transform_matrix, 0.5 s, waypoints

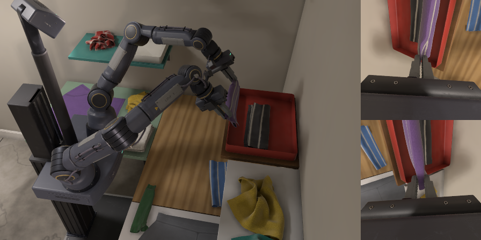R 651 13 1282, 63 1 -78, 78 -4 62, 14. L 663 240 1282, 62 -4 -78, -78 4 -62, 4. Base. Camera 647 -918 2154, -13 70 -70, 99 16 -2
right matrix: 0.026 0.780 0.625 0.651 0.999 -0.043 0.012 0.013 0.037 0.625 -0.780 1.282; gripper: 0.014
left matrix: -0.057 -0.781 0.622 0.663 -0.998 0.044 -0.036 0.240 0.001 -0.623 -0.782 1.282; gripper: 0.004
base: 0.000 0.000 0.000

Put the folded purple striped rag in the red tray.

right matrix: -0.006 0.653 0.757 0.790 0.999 -0.033 0.036 0.004 0.048 0.757 -0.652 1.255; gripper: 0.010
left matrix: -0.060 -0.651 0.757 0.802 -0.998 0.043 -0.043 0.232 -0.005 -0.758 -0.652 1.255; gripper: 0.005
